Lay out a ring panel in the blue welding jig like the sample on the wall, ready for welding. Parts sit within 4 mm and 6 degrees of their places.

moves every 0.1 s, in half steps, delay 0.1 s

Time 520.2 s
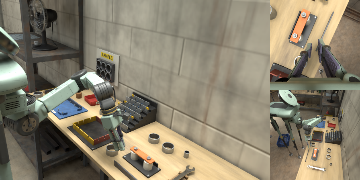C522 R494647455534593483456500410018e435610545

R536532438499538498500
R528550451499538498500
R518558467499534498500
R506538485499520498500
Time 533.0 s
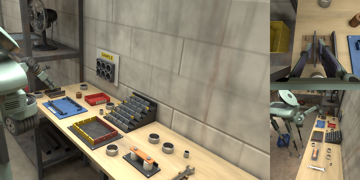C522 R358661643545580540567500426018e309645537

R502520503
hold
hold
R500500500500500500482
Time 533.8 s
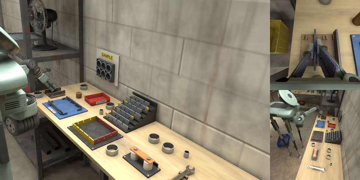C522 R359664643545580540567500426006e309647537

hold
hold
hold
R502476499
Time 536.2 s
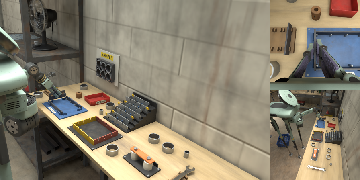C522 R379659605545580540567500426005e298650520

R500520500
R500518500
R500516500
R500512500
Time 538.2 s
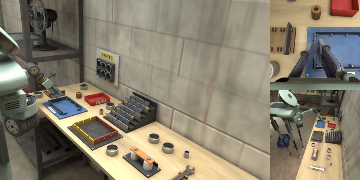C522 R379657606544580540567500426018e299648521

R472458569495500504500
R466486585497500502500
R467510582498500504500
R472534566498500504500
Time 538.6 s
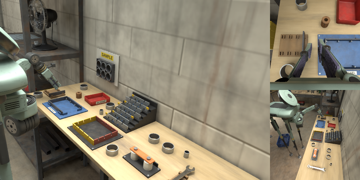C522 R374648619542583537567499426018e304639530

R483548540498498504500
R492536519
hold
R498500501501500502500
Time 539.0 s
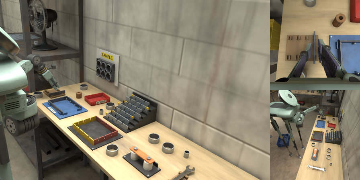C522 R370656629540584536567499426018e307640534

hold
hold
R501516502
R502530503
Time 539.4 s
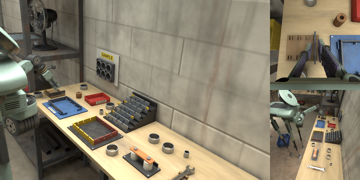C522 R370656630540585536567500426018e307640534

R504536505
R505530504
R504524502
R502518503
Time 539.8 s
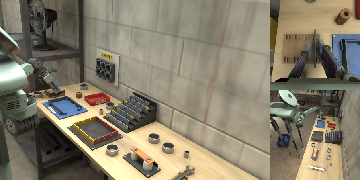C522 R370662630540585536567500426018e307644534

R501512502
R500504500
hold
R500498500500500500482
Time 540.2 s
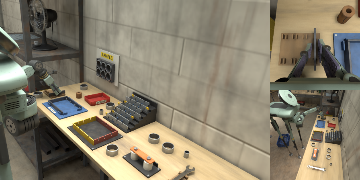C522 R371665631539585536567500426018e307645534

hold
hold
hold
hold
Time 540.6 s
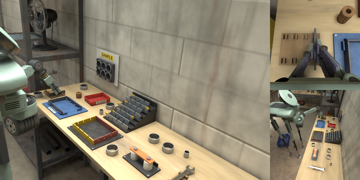C522 R371665631539585536567500426006e307645534

hold
hold
hold
R502478499
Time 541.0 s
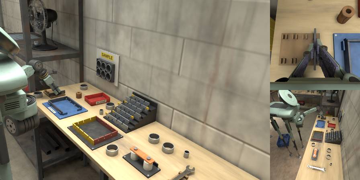C522 R371665631539585536567500426005e307645534

R505454494
R516434475
R531432452
R546446431
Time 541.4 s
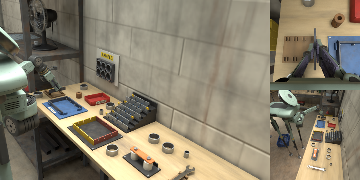C522 R373655627539585536567500426005e307641535

R555468416
R560486410
R565496406
R565500406
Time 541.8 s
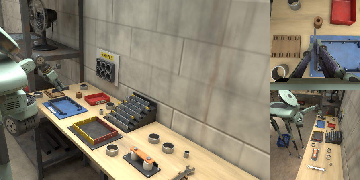C522 R385648609539584537567501426005e304636530

R565500406
R563500408
R562502406
R562508409
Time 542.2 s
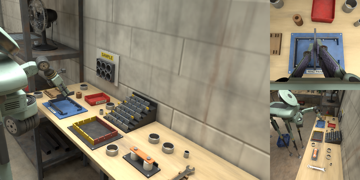C522 R399648589539584537567501426005e302634527

R561518412
R547534430
R533544450
R520532473
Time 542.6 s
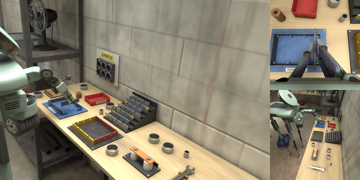C522 R410654572539585536567501426005e303631528

hold
hold
R500500500
hold
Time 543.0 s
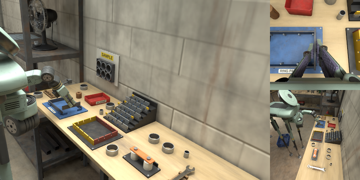C522 R412656570540585536567500426005e303632529

R500506503499500498500
R498512504
R500516503499500498500
R500516500
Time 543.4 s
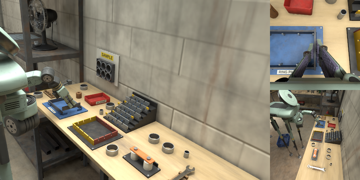C522 R411658571540584535567499426005e303634529

R500518500
R500518500
R500518500
R499518498
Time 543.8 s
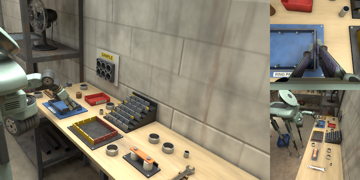C522 R412662571540584535567499426005e303636528

R500514500
R500508500
hold
hold
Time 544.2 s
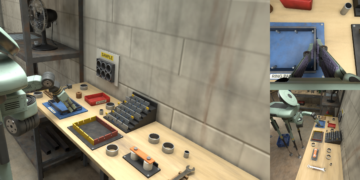C522 R412665571540584535567499426005e302638528

R500502500500500500510
R500502500500500500509
hold
hold
hold
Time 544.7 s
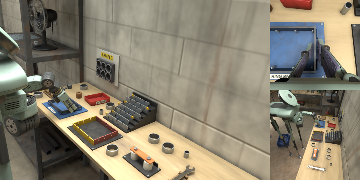C522 R412665571540584535567499426015e302638528

hold
R500478500
R503458500500502500527
R514454502500512500500
R528462504502524499500
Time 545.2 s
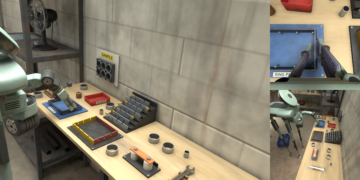C522 R412661571541584535567499425015e303635529

R538472504500532497500
R541482504502534496500
R544488505502536496500
R544492505502536496500
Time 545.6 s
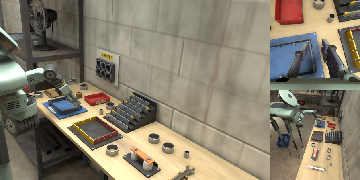C522 R419654571548583526549499413042e307636535

R544494505502536496500
R544496505502536496500
R544498505502536496500
R542500503500536497500
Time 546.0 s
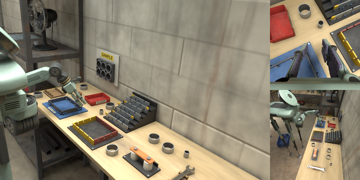C522 R428653573556582513524499403042e314639543

R542500503500536497500
R544500505502536496500
R544502505502534496500
R542502503500534497500
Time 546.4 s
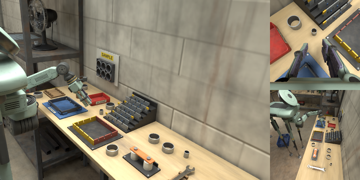C522 R438653573559580498497499400042e324643552

R542502503499536496500
R544504505499536496500
R544508505499536496500
R540510503500534497500
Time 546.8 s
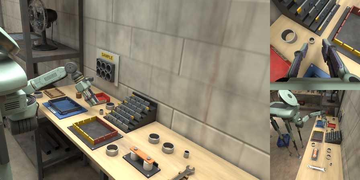C522 R447653574559579481470500405042e335646559

R535518504500534497500
R528522504498532497500
R517516502499522498500
hold
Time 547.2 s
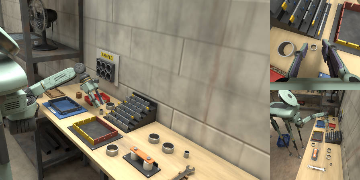C522 R455657575554577466447500415042e347648564

R499500498
hold
R500504500
R503514500
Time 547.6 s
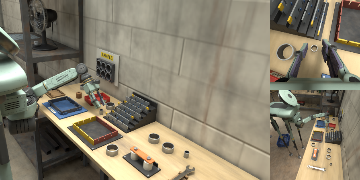C522 R455658575553577464444500417042e348649565

R506526498
R506532498
R504530499
R503526498
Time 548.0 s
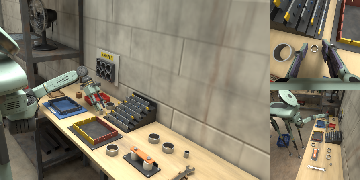C522 R456662575553577464444500417042e348651564

R503520498
hold
R500502500
R500500500500500500460
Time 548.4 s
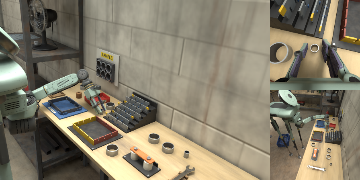C522 R457667574553577464444500417042e348654564

R500500500500500500460
R500500500500500500460
R500500500500500500463
hold
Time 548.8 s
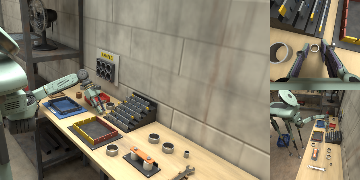C522 R457667574553577464444500417029e348654564

hold
hold
hold
hold
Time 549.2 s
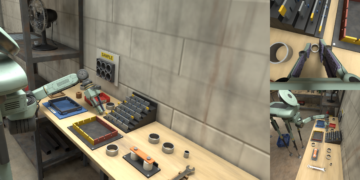C522 R457667574553577464444500417024e348654564

hold
R500478500500496500500
R496458501500490500500
R484446505500480500500
R470450510500470500500
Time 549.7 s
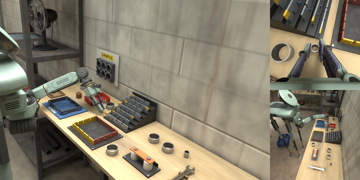C522 R457662574554577466447500415024e347651564

R458458514500464500500
R449468516500462500500
R444478515499464498500
R439488516499466498500
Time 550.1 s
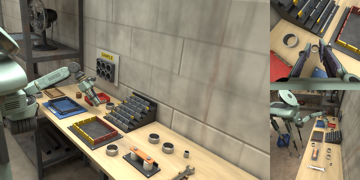C522 R448653577560577481470500405024e336647560

R439494518500464500500
R439496518500464500500
R438498517500464500500
R436500518498464501500
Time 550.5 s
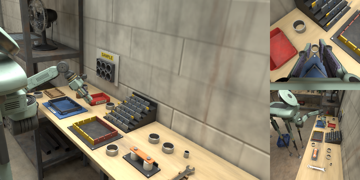C522 R435651581564577498496500400024e323646551

R438500517500464503500
R438500517501464502500
R438500517500464500500
R436500518500464500500
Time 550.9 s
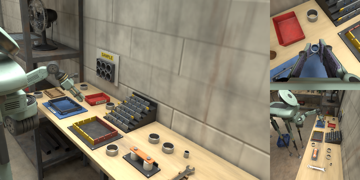C522 R422651584562577515524500403024e312646540

R436502518500464500500
R438502517500464500500
R438506517498464501500
R436510518498462501500
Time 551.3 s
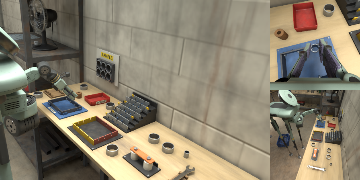C522 R408651588556577531548500413024e304645530

R438516517500464500500
R442524516501464502500
R456536511501464502500
R469546508500466500500
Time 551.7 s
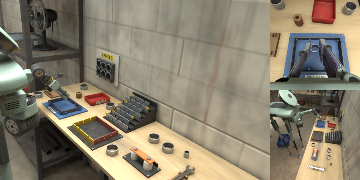C522 R395655592545577545570500429024e298645520

R484532505500478500500
hold
hold
R500500500
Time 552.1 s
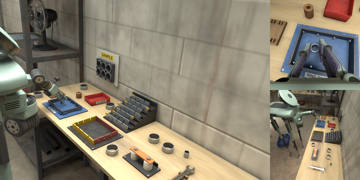C522 R390661593537577552581500442024e297647516

hold
R501506502
R502512503498500501500
R501514502
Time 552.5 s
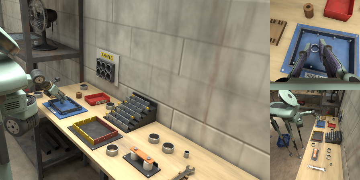C522 R391662593537577551581500441024e297647516

R500514500
R500510500
R500506500
hold
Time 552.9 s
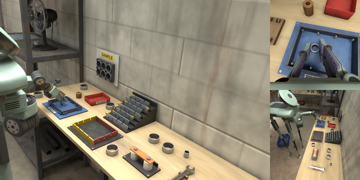C522 R391665593537578551581500441024e297648516

R500502500
hold
hold
R500502500500500500510
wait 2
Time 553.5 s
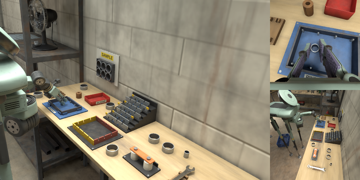C522 R391665593537578551581500441026e297648516

hold
hold
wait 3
R500476500
R503452498500500500508
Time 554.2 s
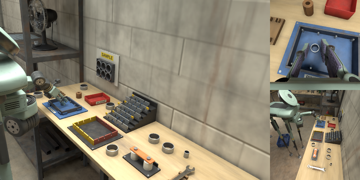C522 R391665593537578551581500441034e297648516

R519432488500502500500
R536424478500504500500
R560436463500506500500
R582456449500506500500
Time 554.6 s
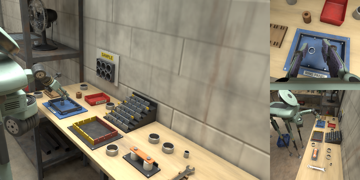C522 R394652591538577551580500440042e298639520

R593478441500506500500
R594492439500506500500
R596498438499508498500
R594500439499508498500
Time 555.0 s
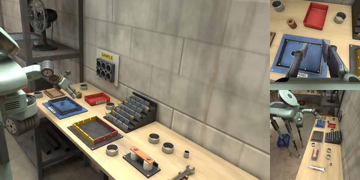C522 R413645579539578549578501437042e306628531

R593502441500506500500
R597502440500506500500
R593500441499508498500
R594500439499508498500
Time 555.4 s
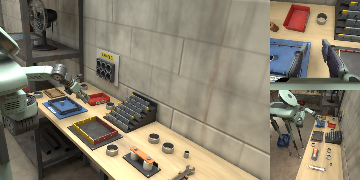C522 R434646566541578547575501434042e320616544

R593500441500506500500
R594500439500506500500e616468555
R594498439500508497500e626498558
R594500439499508498500e635516557
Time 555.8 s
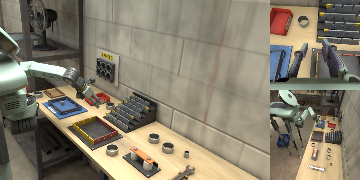C522 R454645553543578545572501430042e343605556

R596500441500506500500e637506540
R593500441500506500500e638510527
R592500439500506500500e631504512
R594500439502508499500e621488495
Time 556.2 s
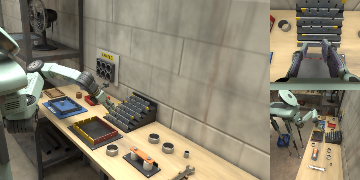C522 R474645540546578543568500427042e373607565

R596498438502508499500e622498489
R593498441499506498500e620518487
R594502439499506498500e613512478
R594502439502508499500
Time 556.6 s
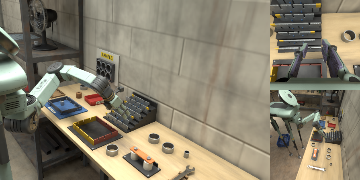C522 R495645527547578541565500424042e400607563

R596498438502508499500
R593498441499506498500
R596498438499508498500
R596498438500508497500
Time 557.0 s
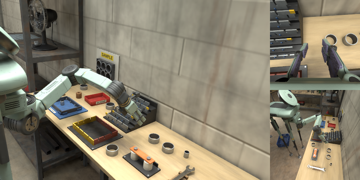C522 R515646513549578539561501421042e422606553

R596498441500508497500
R594498442499508498500
R597498440499508498500
R594500439500506497500
